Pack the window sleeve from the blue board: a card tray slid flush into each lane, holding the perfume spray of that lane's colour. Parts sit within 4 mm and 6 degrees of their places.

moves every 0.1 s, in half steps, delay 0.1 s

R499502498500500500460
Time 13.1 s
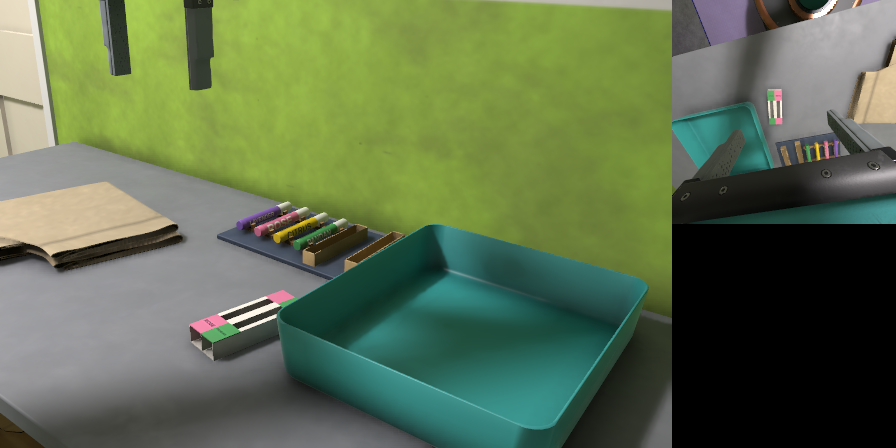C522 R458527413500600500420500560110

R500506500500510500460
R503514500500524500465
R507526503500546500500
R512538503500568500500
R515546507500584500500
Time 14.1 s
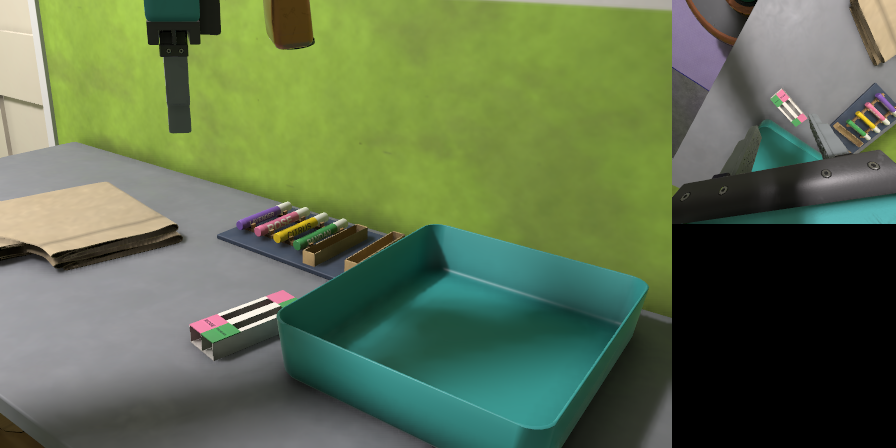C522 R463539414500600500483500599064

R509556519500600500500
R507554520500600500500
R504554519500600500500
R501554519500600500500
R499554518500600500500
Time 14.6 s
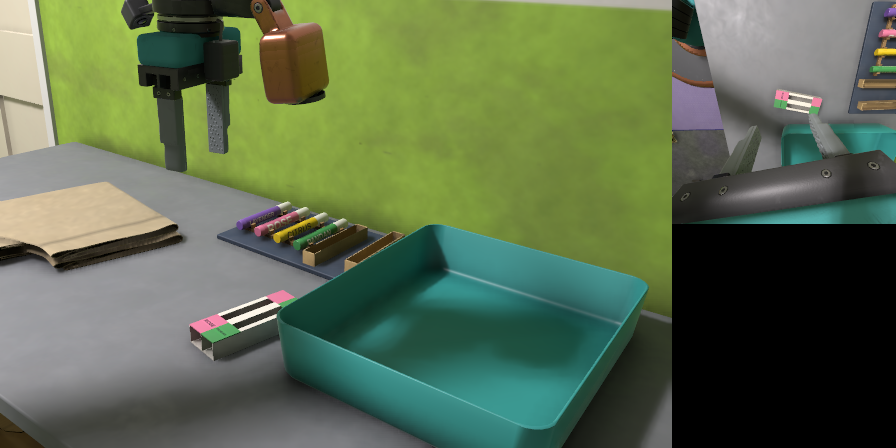C522 R467549415500600501548500588064

R496554518500600500500
R494556519500600500500
R491554519500600500500
R487554517502600499500
R486554515502600499500
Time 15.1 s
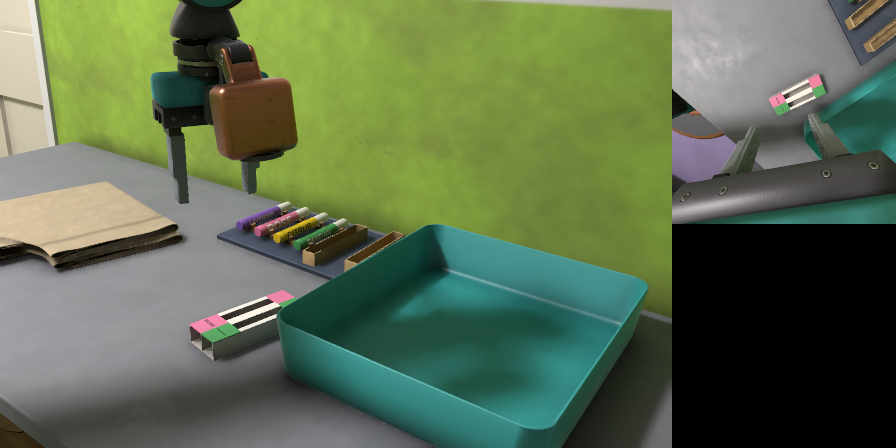C522 R471559416500600501592500540064

R484554512500600500500
R483556510500598500500
R481556509500598500500
R482558506500600500500
R480566502500600500500
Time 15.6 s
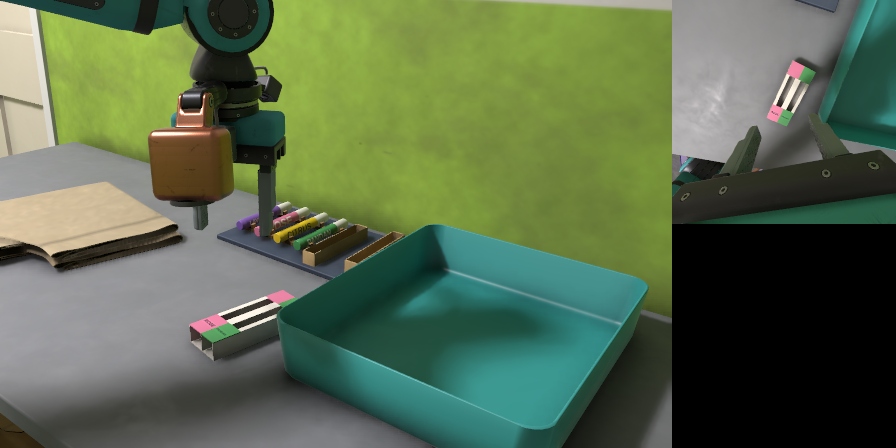C522 R475570418500600500597500475064

R480578500500600500500
R483584497500584500500
R490582497500560500500
R496564498500534500500
R500542500
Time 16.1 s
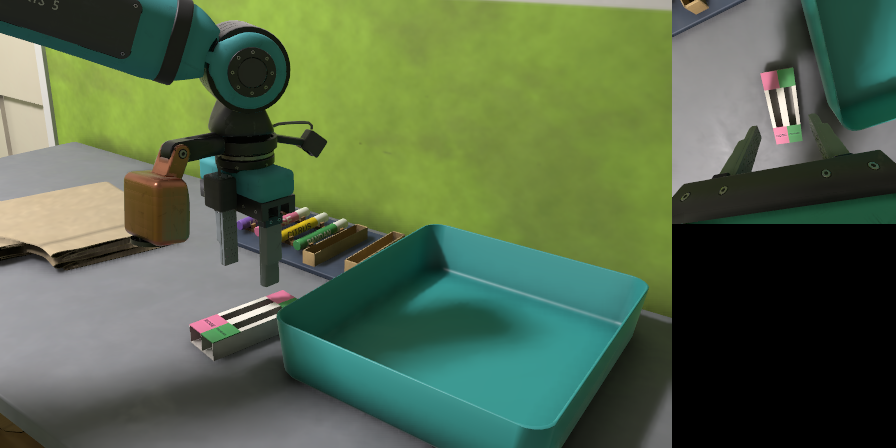C522 R478584419500600500569500427064

hold
hold
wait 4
R504500502
hold
hold
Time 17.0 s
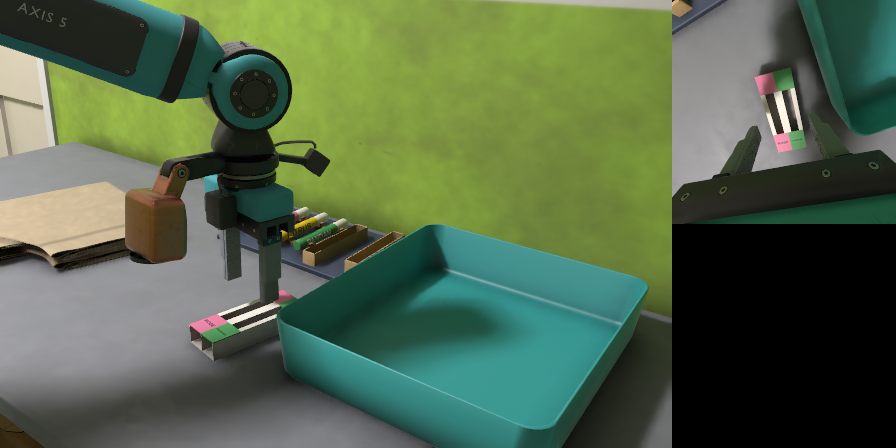C522 R478588419500600500566500425064

hold
R503504500
R503520500
R501540502
R501558502
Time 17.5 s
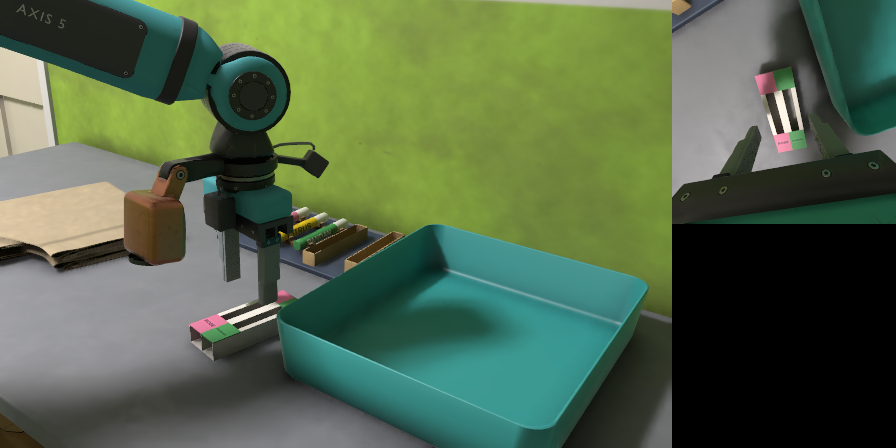C522 R478589419500600500566500425064

R501566502
R503560500
R503548500
R503530500
hold
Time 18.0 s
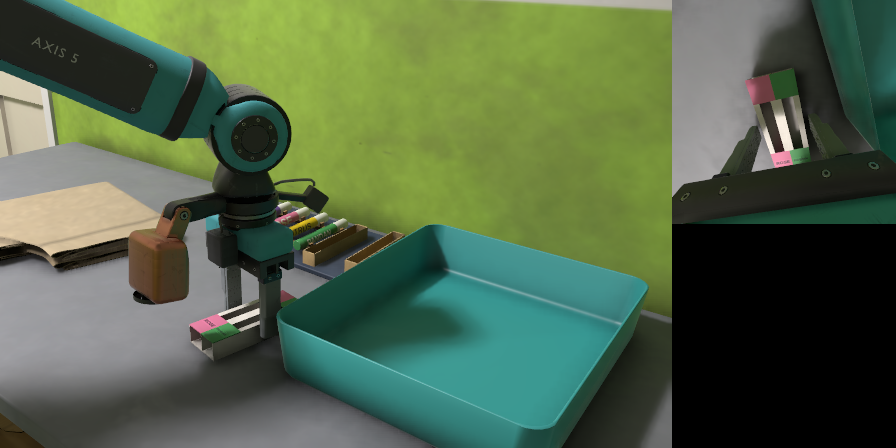C522 R478599419500600500566500425064

hold
hold
hold
R501500502498500501484
hold
hold
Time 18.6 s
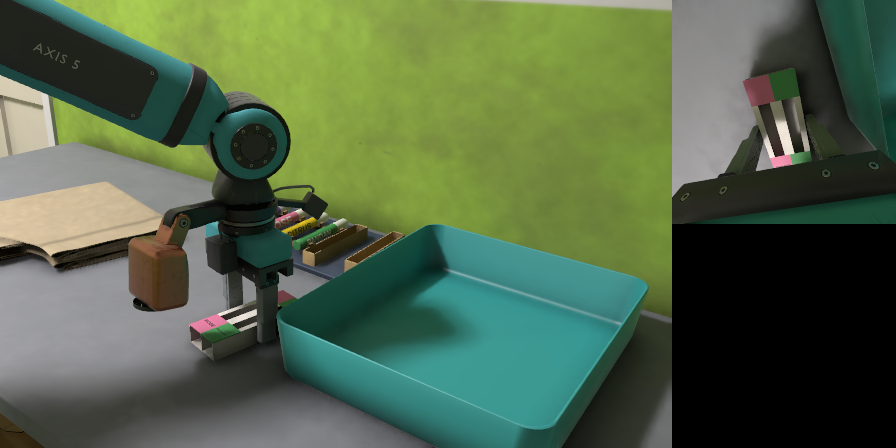C522 R478601419500600500566500425050

hold
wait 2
R503482500
R502460503500494500500
R511430519500460500500
R520410538500422500500
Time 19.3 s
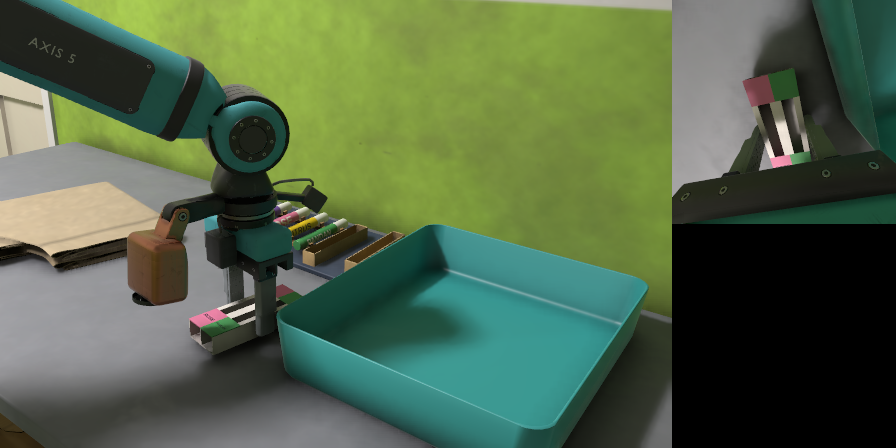C522 R478598419501600500567500425050

R526406543500396500500
R526414533500388500500
R521432515501390502500
R512446503503392500500
R503458498501394502500
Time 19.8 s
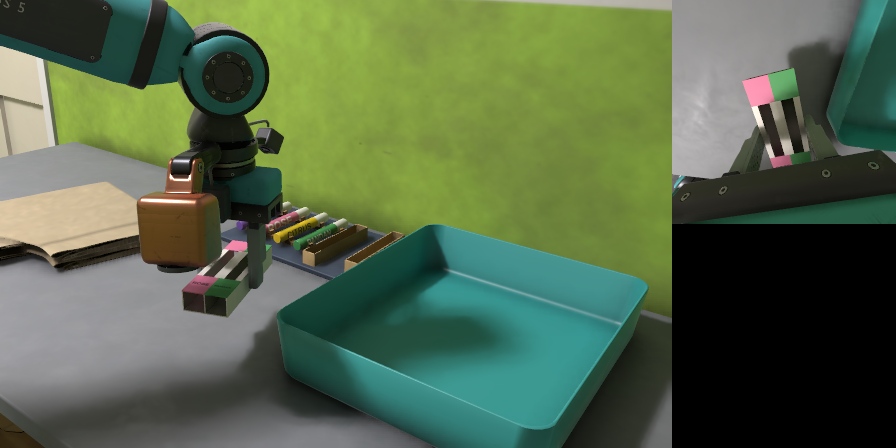C522 R474582413500600501598500481050

R496468495500394500500
R491476494500394500500
R485480493500394500500
R482484496500394500500
R479488498500394500500
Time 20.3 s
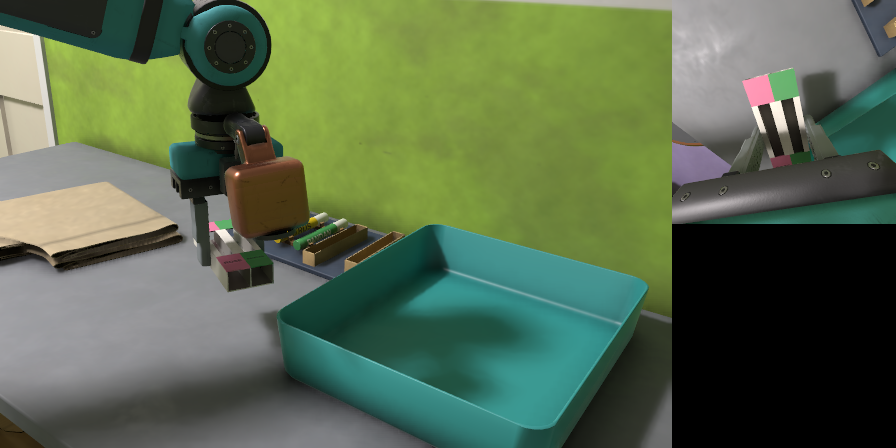C522 R474576415500600500587500550050

R477492502500394500500
R476496508501394502500
R472500513501394502500
R472504520501394502500
R472510526500394500500
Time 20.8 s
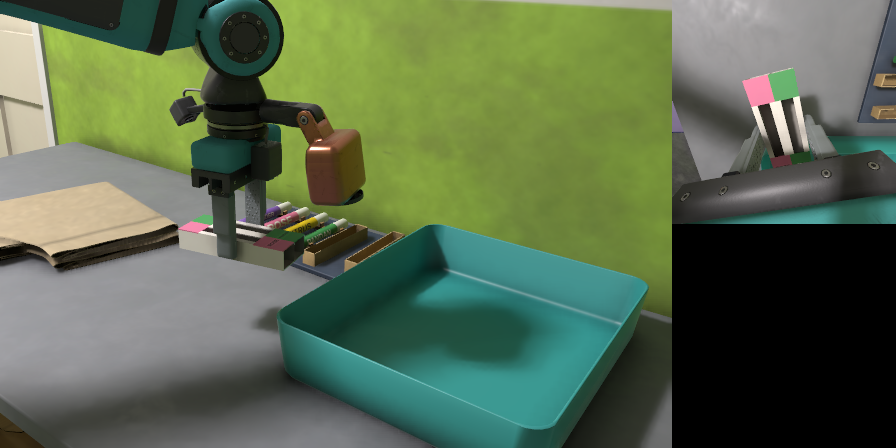C522 R477574419500600500534500594050

R473516534500394500500
R476526545500394500500
R480538554502394499500
R486554569502394499500
R496568580500396500500
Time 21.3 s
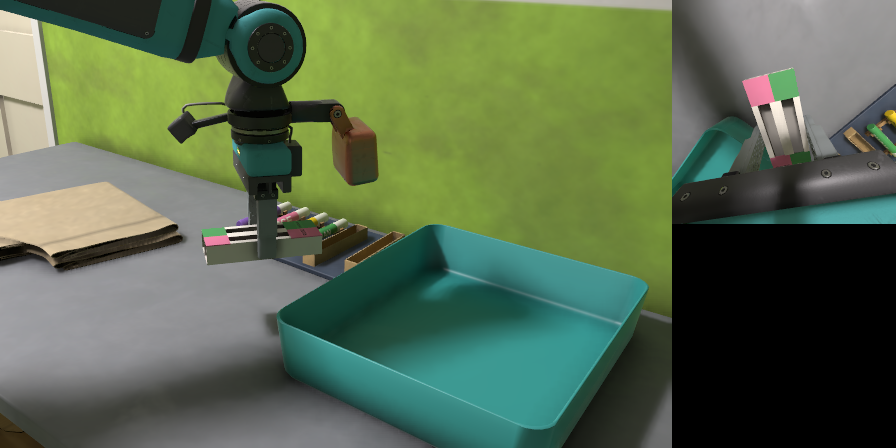C522 R482578427500600500465500594050

R506570577500410500500
R515562565501428502500
R515542541503454500500
hold
R503508508502490499500
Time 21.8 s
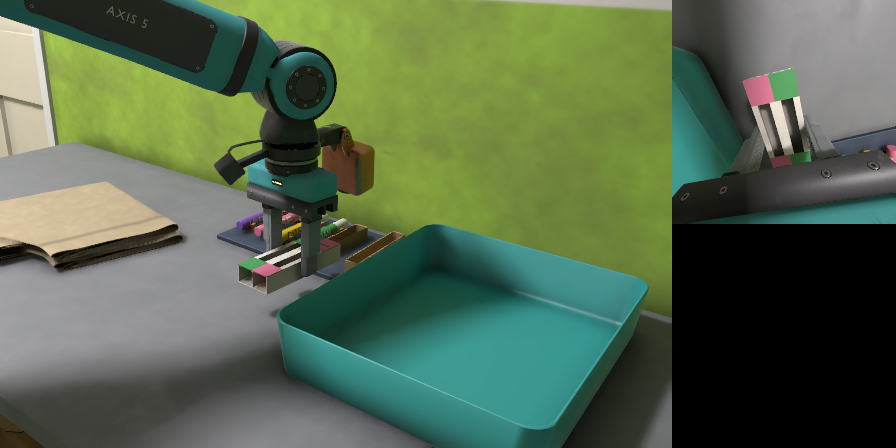C522 R490590438499600500423500564050

hold
hold
hold
R498514501
R500530503
R499546506
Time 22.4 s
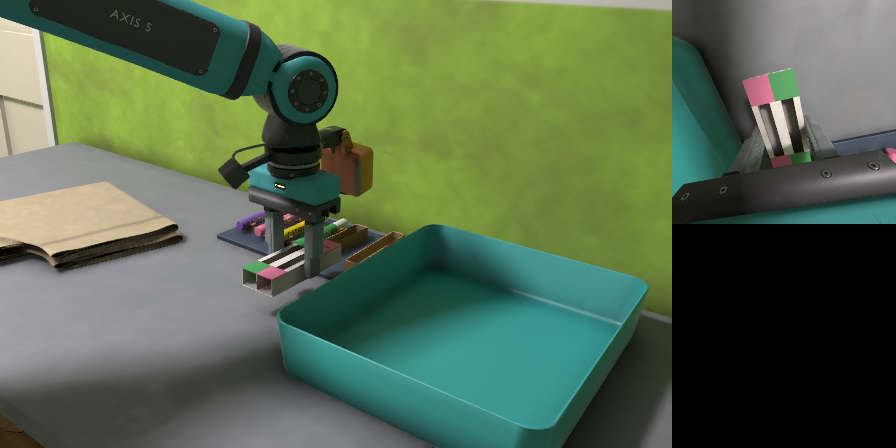C522 R490591438500600500421500562050

R500554507
R501550509
R503542508500498500500
R502526506
R501514502500498500511
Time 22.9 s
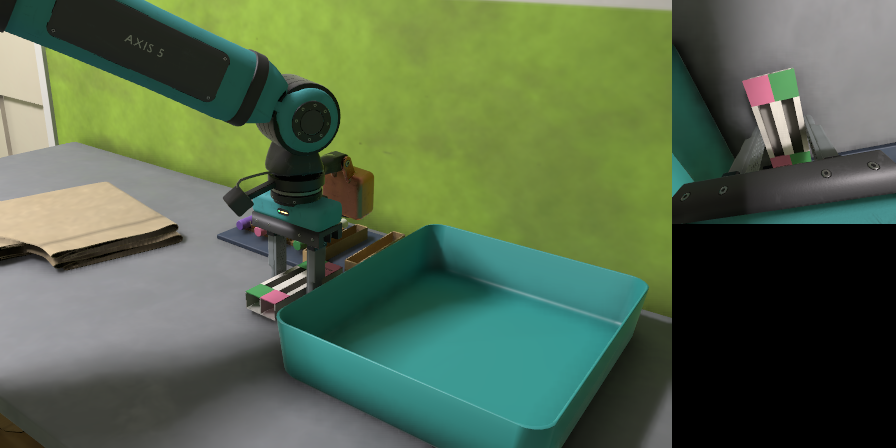C522 R491600440500600500421500562050

R498506501
hold
hold
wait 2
R497478500
R498458501500500497500
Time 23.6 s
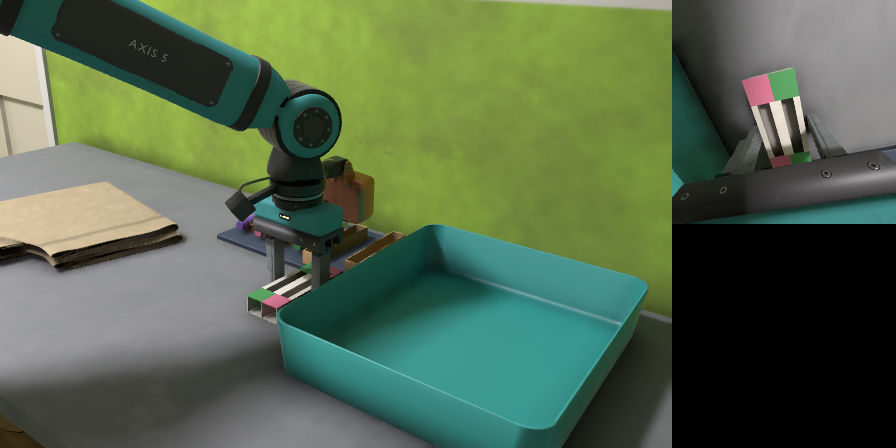C522 R491601440500600500421500561061

R500442517505500494500
R502442540513500488500
R504460574524500482500
R508478600532500476464
R510492616539500472500
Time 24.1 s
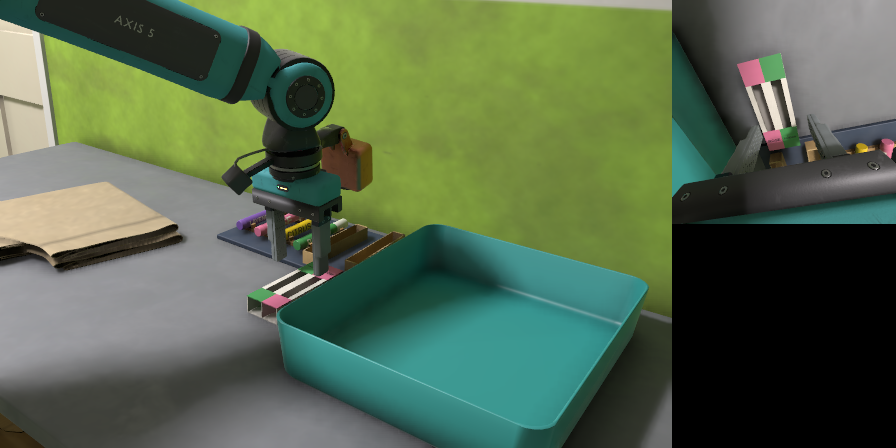C522 R492592447506600507421501561057

R512496625542500469500
R511498628544502468500
R510498626542502469500
R511500611538500470500
R510500592531500475500
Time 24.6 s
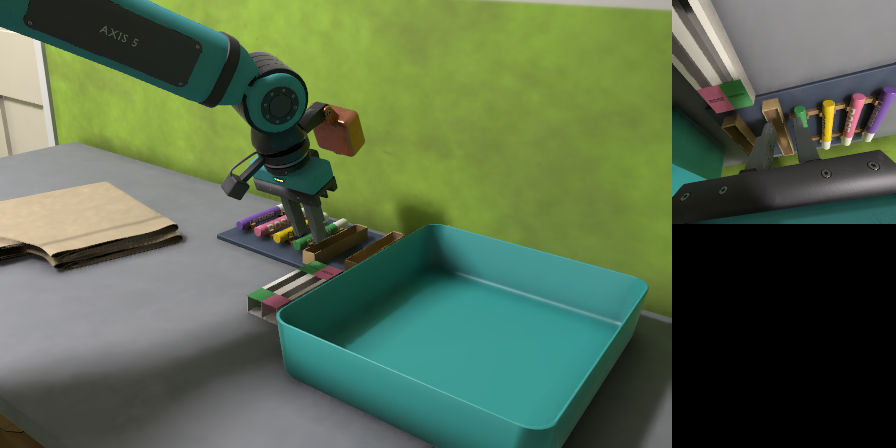C522 R495591470525592531421500562025

R506500560
R502500533513500491500
hold
hold
hold
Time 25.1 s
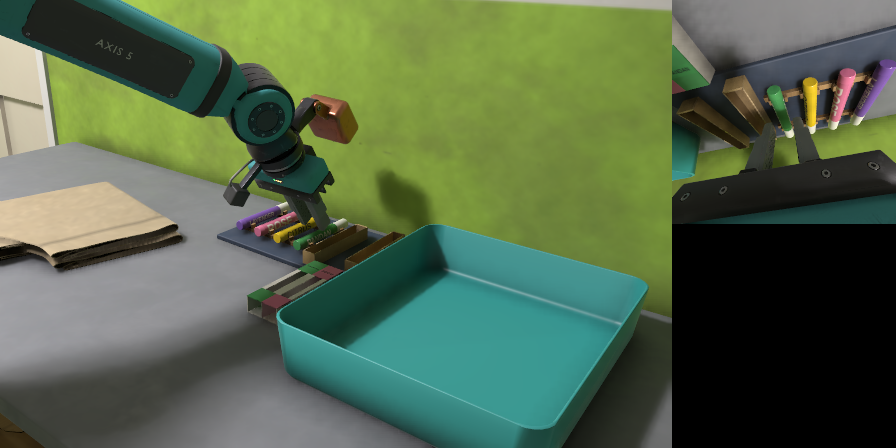C522 R496591480533585542421500562025

hold
R499516498
R497528500
R497538500
R497536500
hold
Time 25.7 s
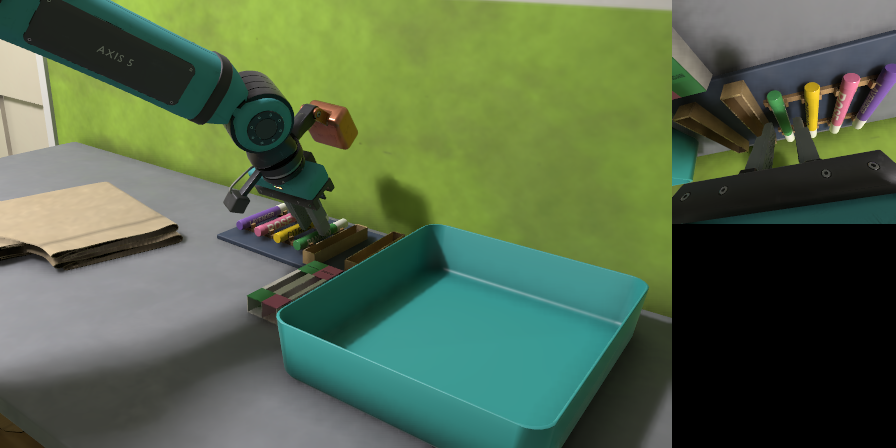C522 R496594480533585542421500562025

hold
R499504498
hold
hold
R498502501500500500488
hold
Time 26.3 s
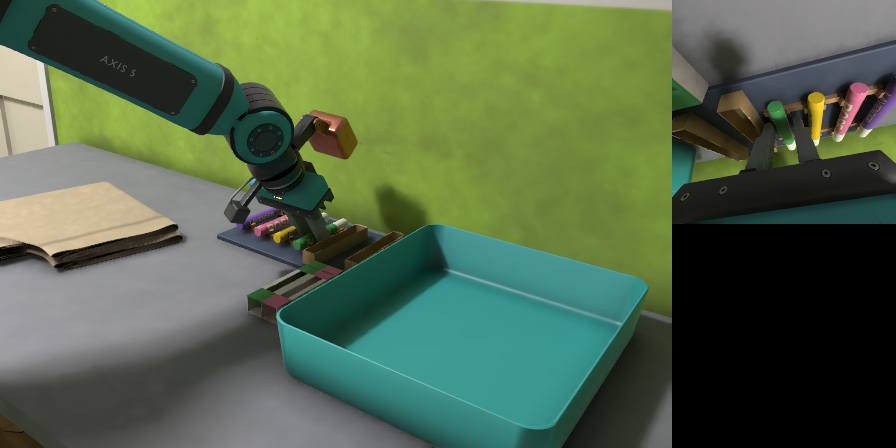C522 R496597480533585542421500562025

hold
hold
R499500498500500500497
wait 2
R497484500
R499470496
R504464482
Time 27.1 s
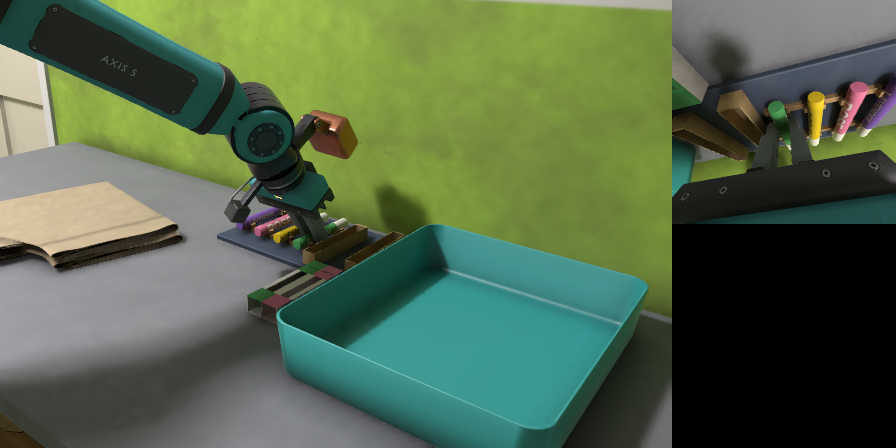C522 R496596480533585542421500562015

R511472467
R511484467
hold
hold
hold
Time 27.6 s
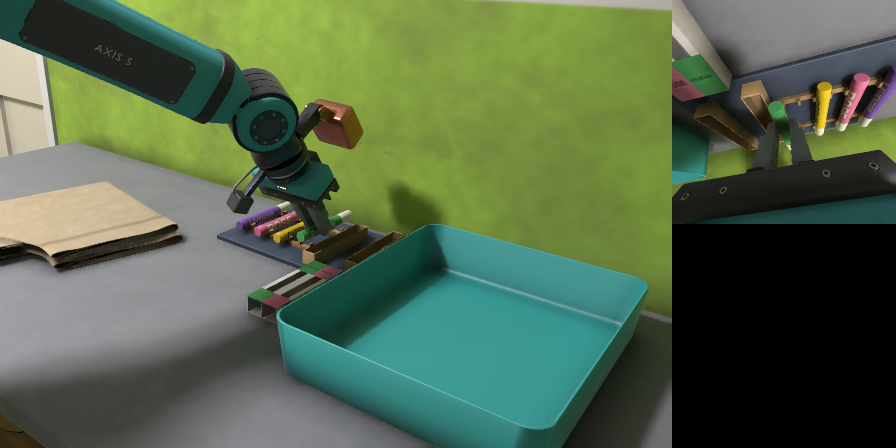C522 R498592476533585542421500562015

hold
R506500491
R514500485
R519500479
R522502479498498501500
R517506485492498506500
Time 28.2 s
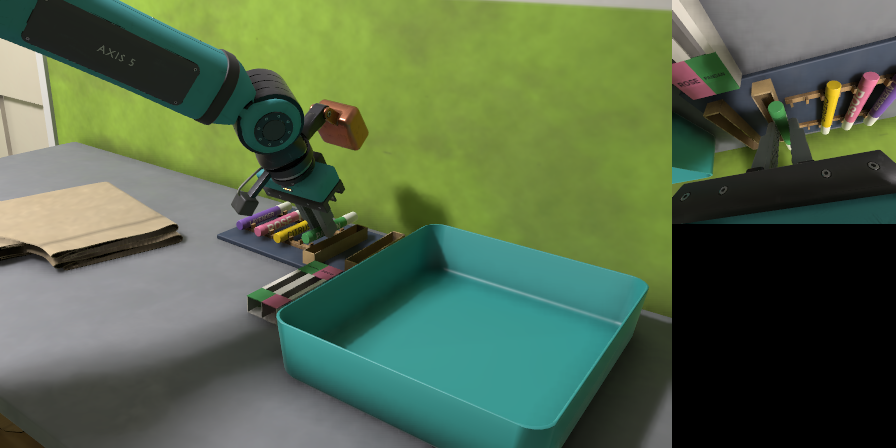C522 R500592473533585542421500562015

R510510493482498513500
R504514499474500519500
R501514502469500522500
R501510502476502518500
R500506500485500511517
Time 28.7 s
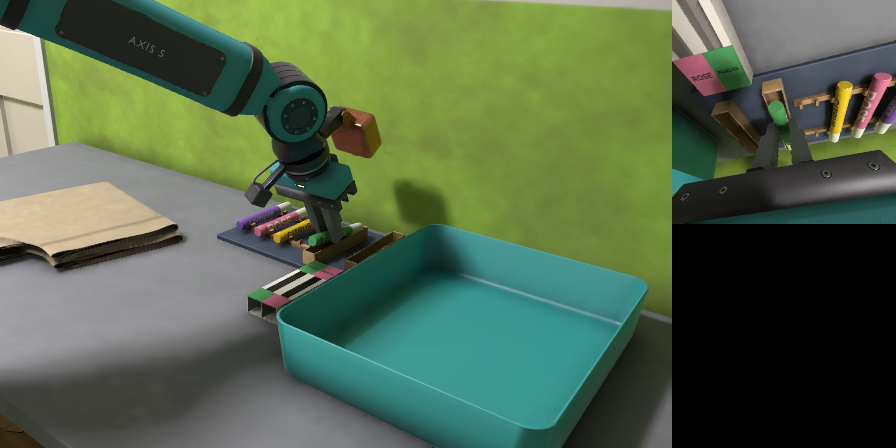C522 R502594472524592531421500561015

hold
hold
hold
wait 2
R488502487
R476502470
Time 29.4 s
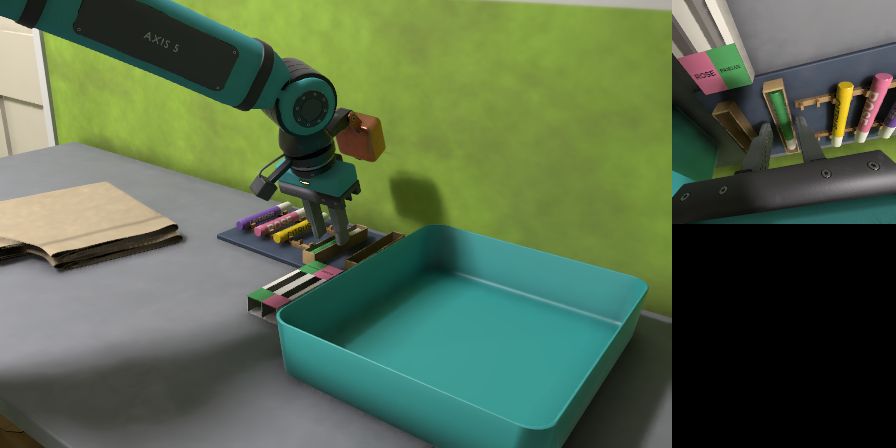C522 R502594472521594527421500561032

R463504455
R457508447
R463518455
R475526469
R485524483
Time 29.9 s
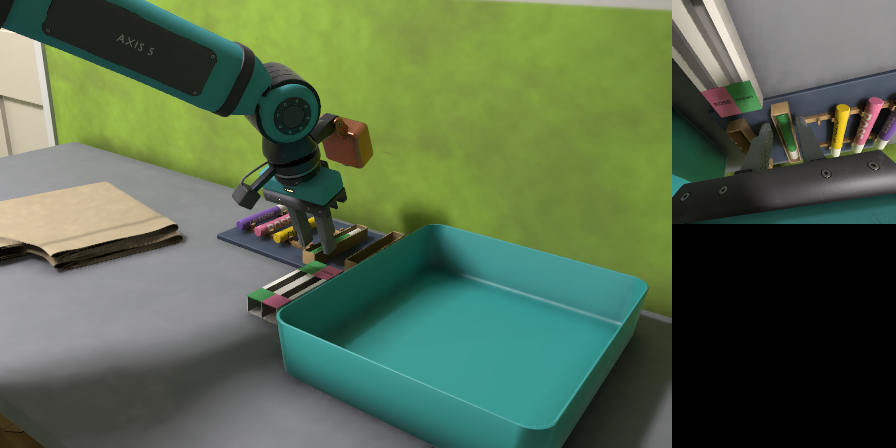C522 R497595465521594527421500561032

hold
hold
hold
hold
R497500500500502500487
hold
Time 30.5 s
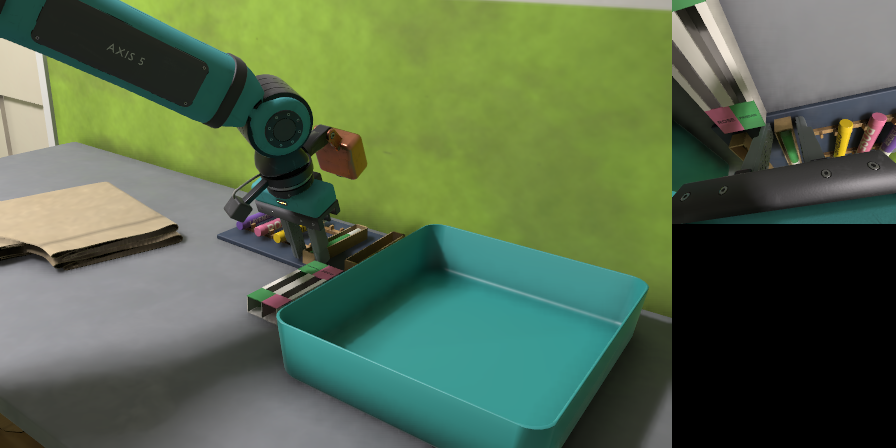C522 R495598463521594527421500561032

hold
R499500498500500500500
hold
R499500498500500500497
hold
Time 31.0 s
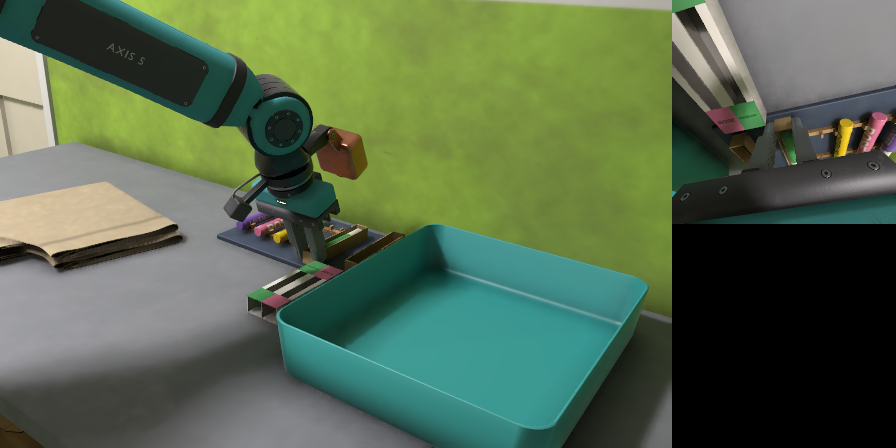C522 R495598463521594527421500561021

R497500500500500500497
R497500500500500500497
R497500500500500500497
R497500500500500500497
R498488501500500500497
R498468501
R490454483
R473456453500498500500
R453468418498496501500
R437480390
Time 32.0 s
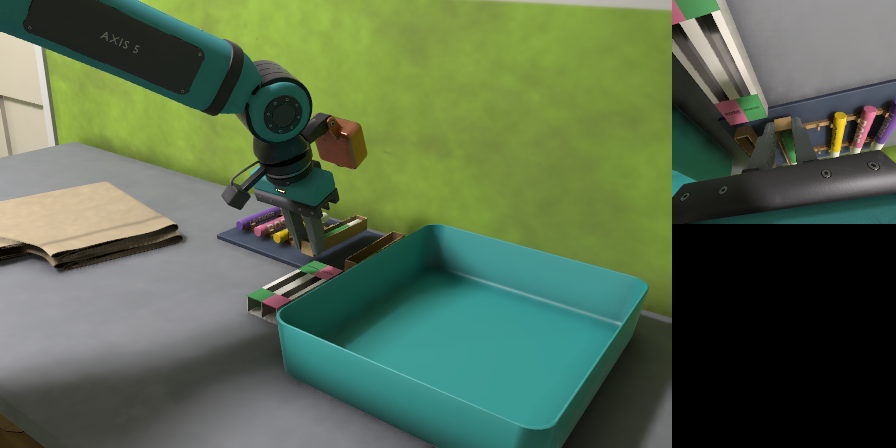C522 R494593461521594527421500561021

R427490372498496501500
R421494364497496502500
R419496361497494502500
R417498362
R416498364497494502500
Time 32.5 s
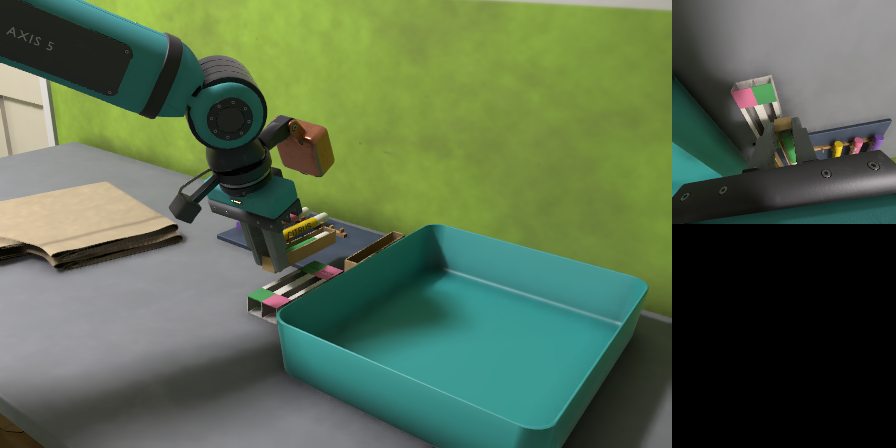C522 R482590439519595526419500559021

R414498362
R414498365494496502500
R414498365494496502500
R423506380494494502500
R441522405495494504500
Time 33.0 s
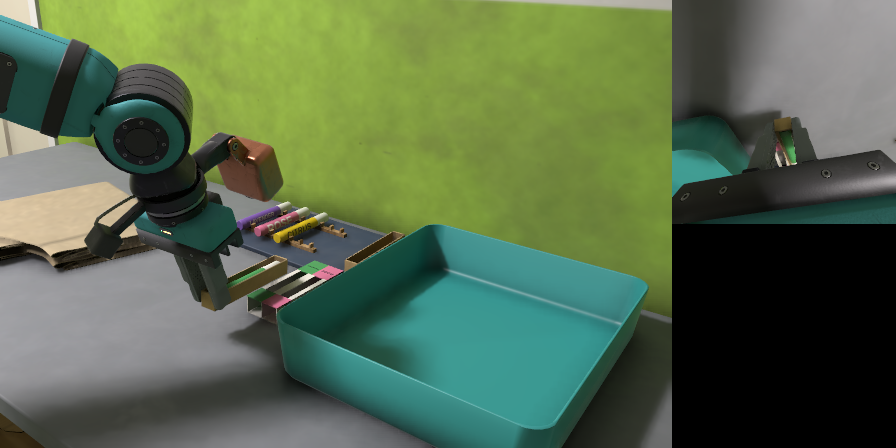C522 R467589412517595525417500556021

R464536440495494504500
R484548472
R496544491497496502500
R500532500
R500516500
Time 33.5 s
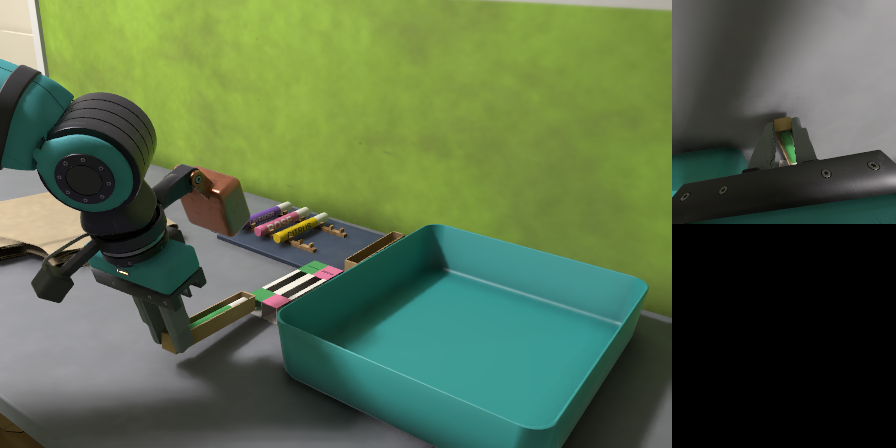C522 R460595400515596524415500553021

hold
hold
hold
R502504503
R506506508
R508506511
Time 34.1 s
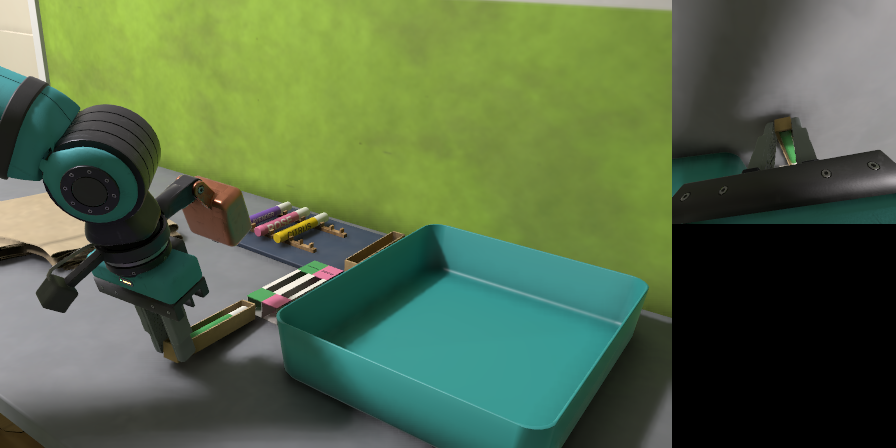C522 R460597400515596523415500553021

R507504510
R506500505
hold
R504500502500502497500
R502502506502504496500
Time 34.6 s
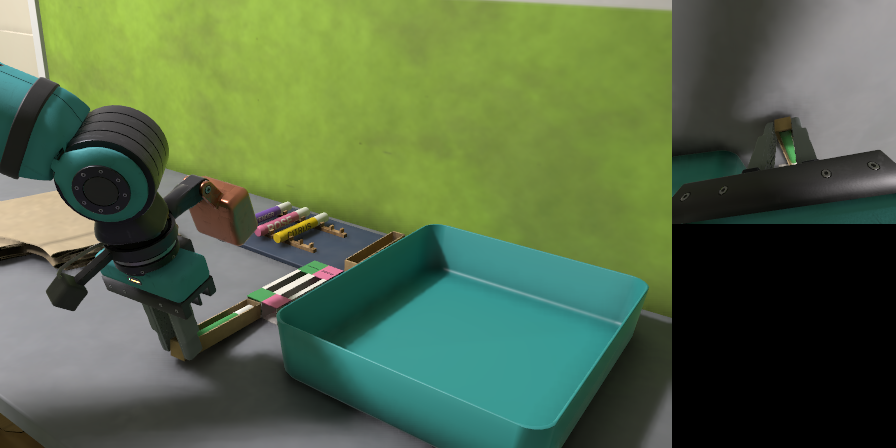C522 R462598402514596523415500553021

R501506514504508495500
R498510521508512494500
R498512524508516494500
R498514524508516494500
R499510518506512495500
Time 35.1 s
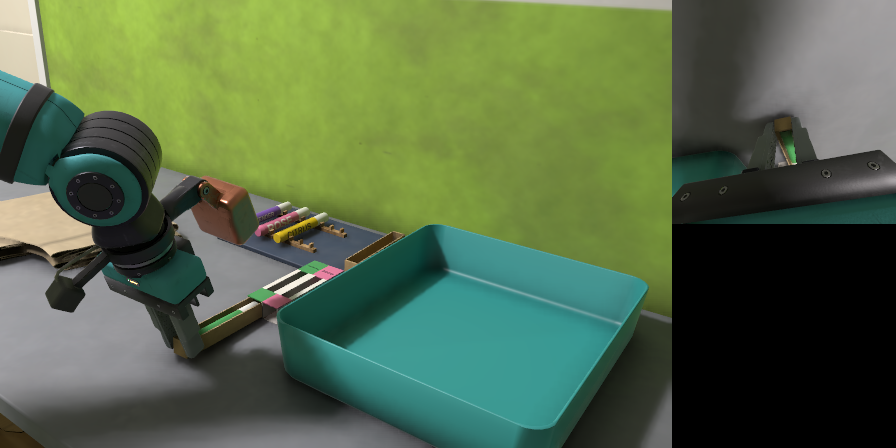C522 R462599405519595525419501558021

R498506511
hold
hold
hold
R509502513
R520502528502498499500
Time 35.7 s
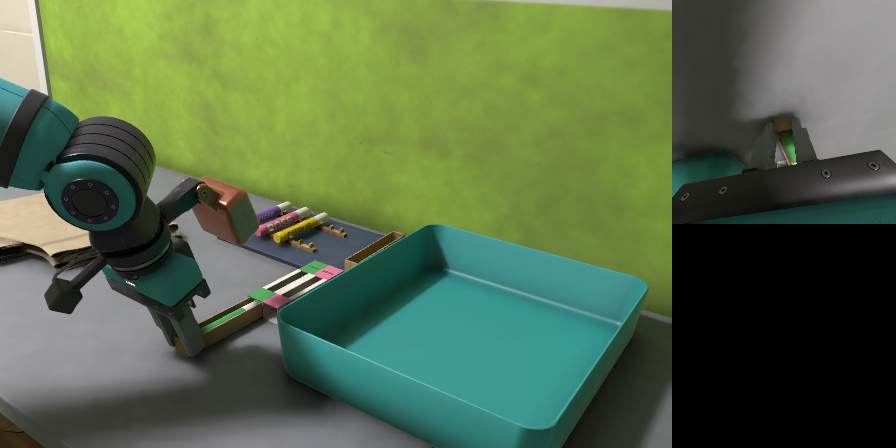C522 R462600407521594527421500561021

R533502543
R540500552
R543500555
R544500557
R542500558
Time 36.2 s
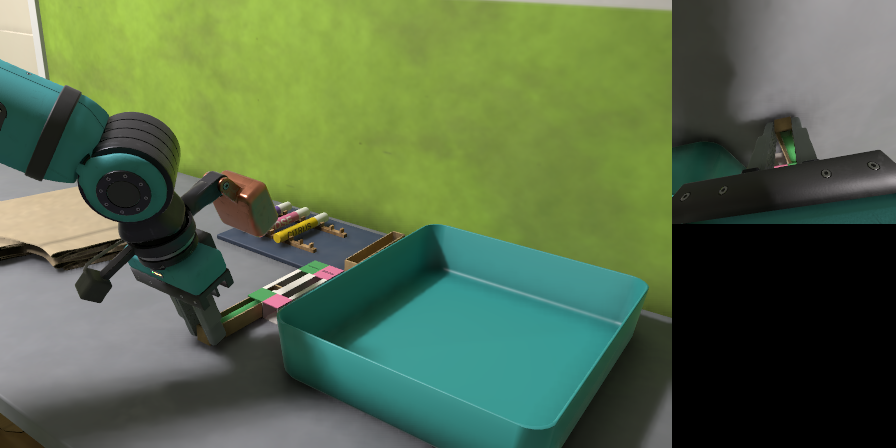C522 R468600414521594527421500561021

R541500557
R536500550
R529500540
R519500526
R509500513500500500508
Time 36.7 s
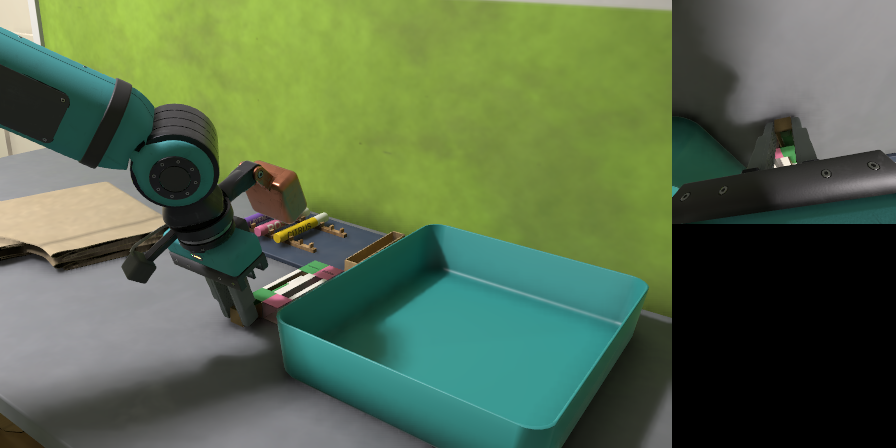C522 R475600425521594527421500561021

hold
hold
hold
R485502483
R474502472501502502500
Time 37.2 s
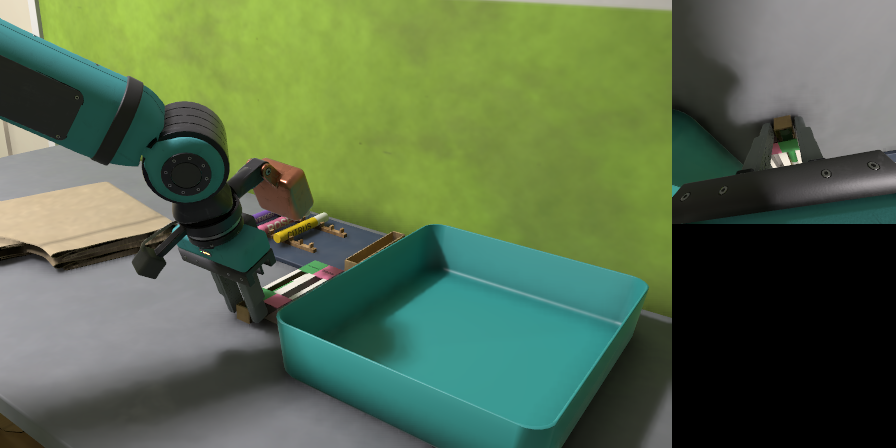C522 R477600426521594527421500561029

R472500468
R480500475
hold
hold
hold
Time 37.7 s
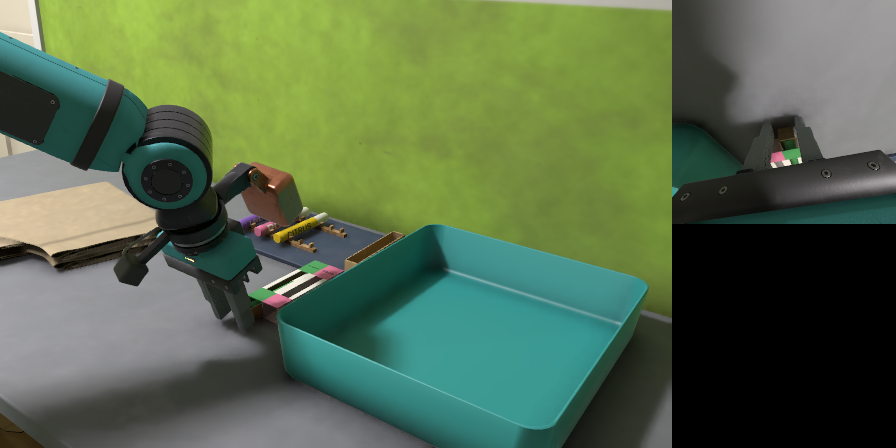C522 R473600422521594527421499561029

R496500498499500498470
hold
hold
hold
R500502500
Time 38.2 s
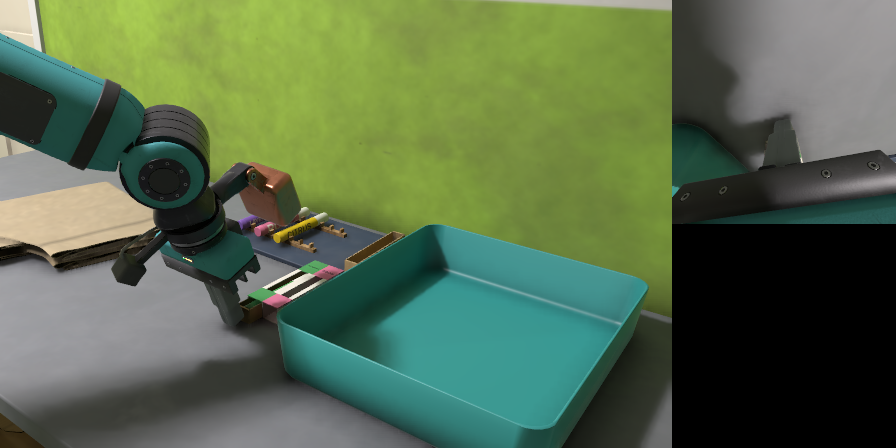C522 R473600422521594527421500562000

R504502505
R507502510
R509502513
R511500515
R512500516
R512500516
